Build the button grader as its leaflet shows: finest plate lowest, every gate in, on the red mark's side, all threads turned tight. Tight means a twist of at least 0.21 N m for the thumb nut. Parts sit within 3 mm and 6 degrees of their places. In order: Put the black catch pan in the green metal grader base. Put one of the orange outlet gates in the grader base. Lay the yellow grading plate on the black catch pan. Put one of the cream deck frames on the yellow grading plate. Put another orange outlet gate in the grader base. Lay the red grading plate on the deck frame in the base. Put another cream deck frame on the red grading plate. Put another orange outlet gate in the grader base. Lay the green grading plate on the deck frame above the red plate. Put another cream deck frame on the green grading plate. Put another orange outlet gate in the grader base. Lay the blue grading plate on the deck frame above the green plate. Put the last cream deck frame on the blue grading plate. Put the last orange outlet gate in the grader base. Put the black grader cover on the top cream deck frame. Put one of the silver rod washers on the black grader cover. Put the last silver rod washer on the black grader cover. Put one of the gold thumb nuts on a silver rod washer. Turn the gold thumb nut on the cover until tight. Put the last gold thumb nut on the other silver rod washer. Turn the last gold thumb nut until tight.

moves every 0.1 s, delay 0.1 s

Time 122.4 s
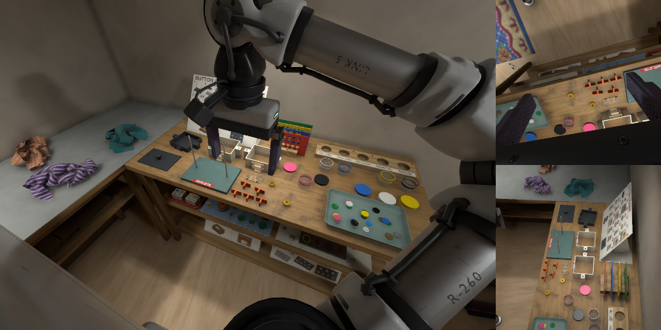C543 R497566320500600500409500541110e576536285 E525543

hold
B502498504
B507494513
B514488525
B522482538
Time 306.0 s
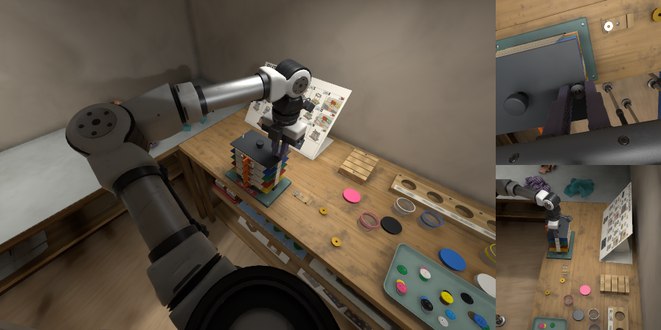C547 R524604355501600500573500432017e445552311 E510547

hold
R500500501
R500501501
R499501501
R499501500
hold
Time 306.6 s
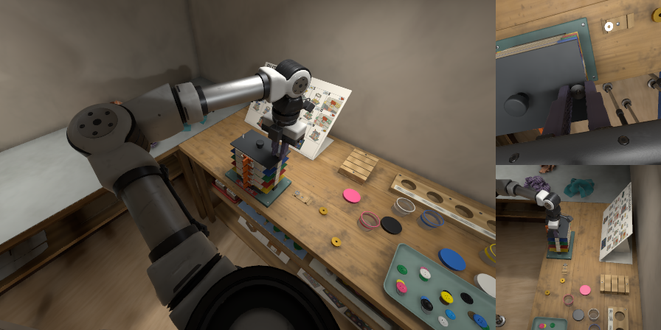C547 R524605355501600500573500432017e445552310 E510547

R499501499
hold
hold
hold
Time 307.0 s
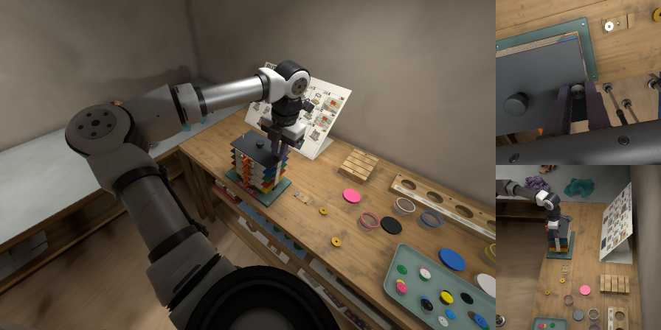C547 R524605355501600500573500432017e445552310 E510547

R500504499
R500508499
R500507500
hold
hold
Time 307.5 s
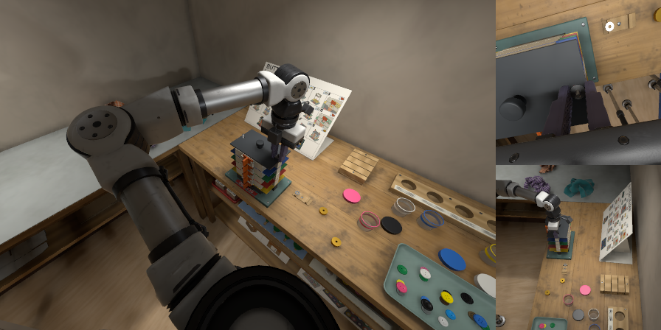C547 R524607355501600500573500432017e445553311 E510547

R499502500500500501511
hold
hold
R500502500500500500500
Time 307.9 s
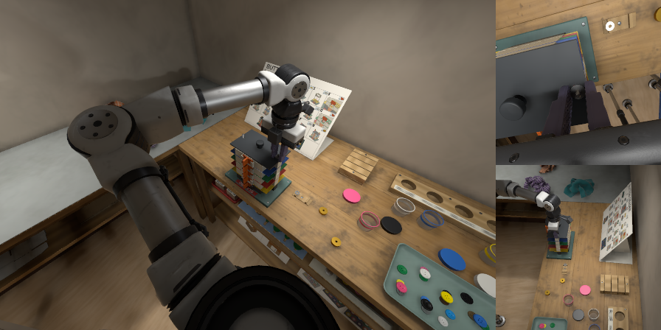C547 R523607355500600501573500432026e445552311 E510547

R501502499
hold
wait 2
R501491500
R503483499499503500496
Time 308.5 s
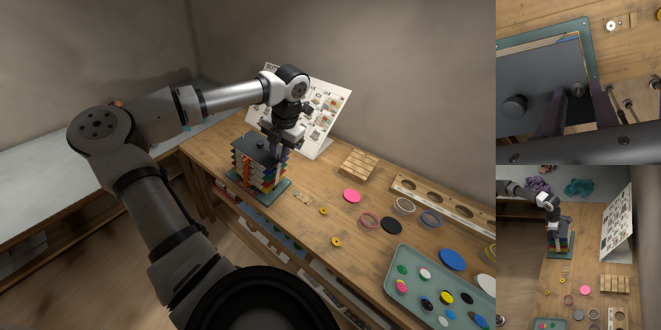C547 R523607355500600501573500432029e445552310 E510547

R511488497500514500500
R521502496500526500500
R528515494499535500500
R533522494499540499500
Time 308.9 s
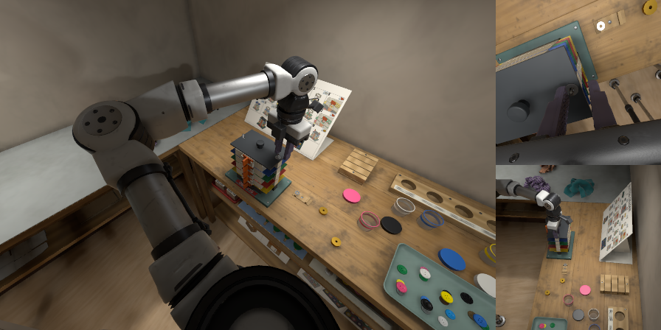C547 R528603353498600500554501416027e450552315 E510547

R537531494499543498500
R532527494500543499500
R524528494500542499500
R517532496500542499500
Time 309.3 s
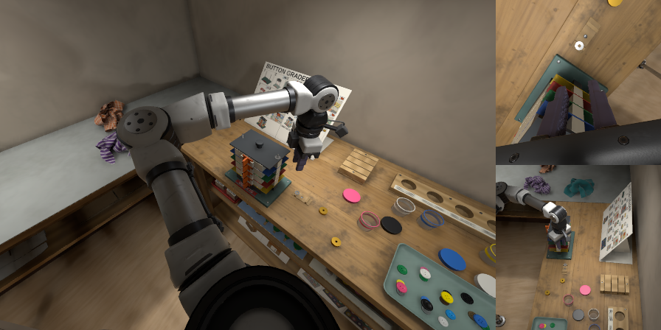C547 R542614351500600500495500400025e458562323 E510547

R509537498500542499500
R504538499500540500500
R501533499500529500500
R500526500500516500500
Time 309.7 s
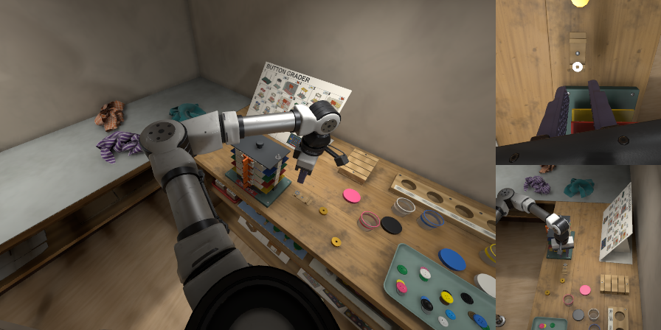C547 R546629350500600500441500419025e459572325 E510547

R499518500500507500500
R500511500500504500500
R500505500
R500502500
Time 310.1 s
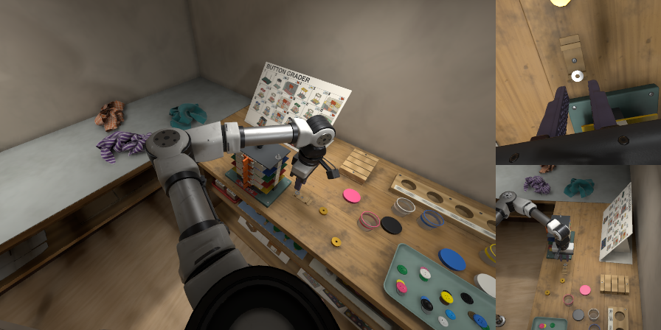C547 R546636350501600500433500426025e459574326 E510547

hold
hold
hold
R500506500
R500513500500500499500
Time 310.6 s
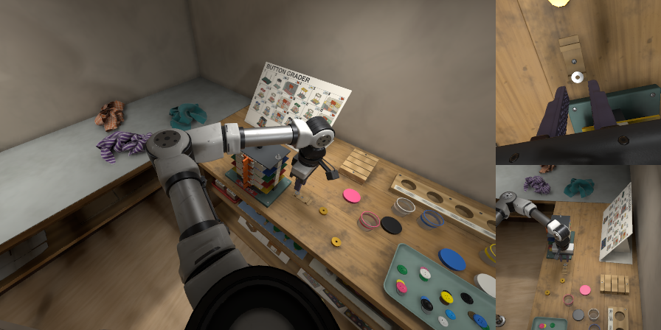C547 R546637350501600500433500426025e459575326 E510547

R500517500500501499500
R499516500
R499513500
R500511500
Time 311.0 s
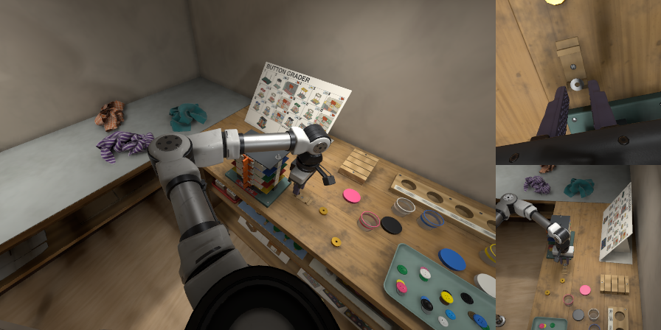C547 R546644350501600500432501427025e458578325 E510547

R500510500
R500509500
R500506501
hold
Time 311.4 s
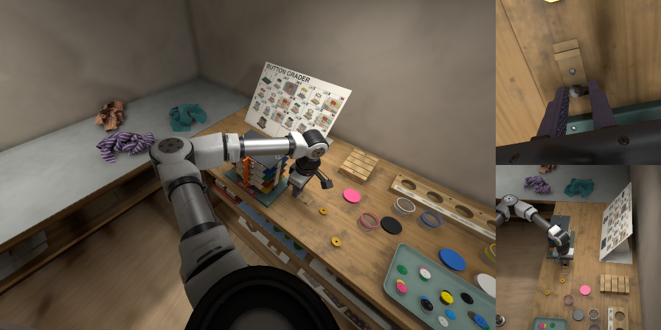C547 R546647350502600500432501427025e458580326 E510547

R500501500500500500495
hold
hold
hold
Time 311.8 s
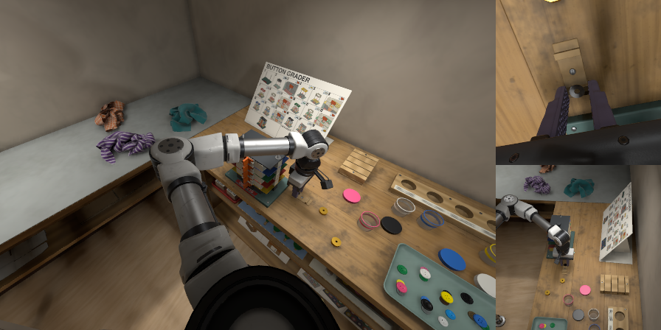C547 R546647350502600500432501427024e458580326 E510547

hold
R500502501500500500505
hold
hold
R501502501500500500505
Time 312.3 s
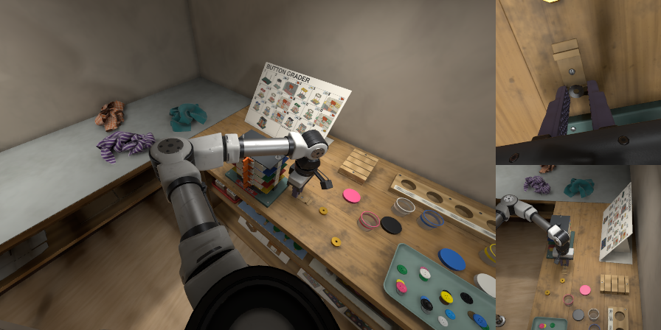C547 R546647350502600500432501427022e458580326 E510547

R501502501500500500505
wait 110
R501501501
hold
hold
hold
hold
hold
hold
hold
hold
hold
hold
hold
hold
hold
hold
hold
R500500500
hold
R500500500500500500505
R501500500500500500505
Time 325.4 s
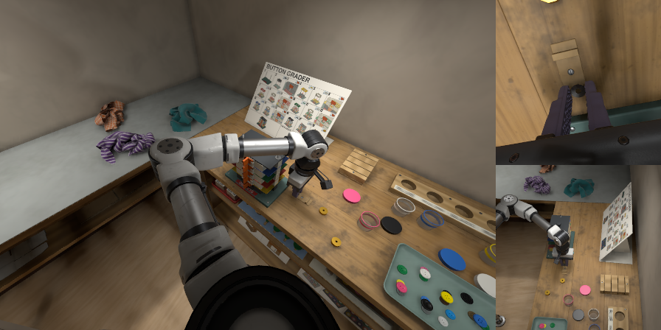C547 R545647349502600500432501426018e458580325 E510547

R500500500
R500500500500500500510
R500500500500500500506
hold
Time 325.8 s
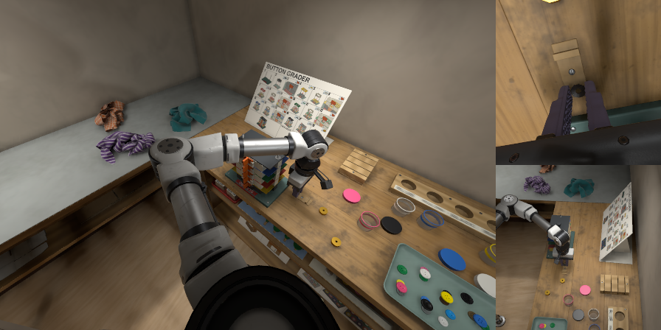C547 R546647349502600500432501426017e458580325 E510547

hold
hold
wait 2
R500499501
R501498501
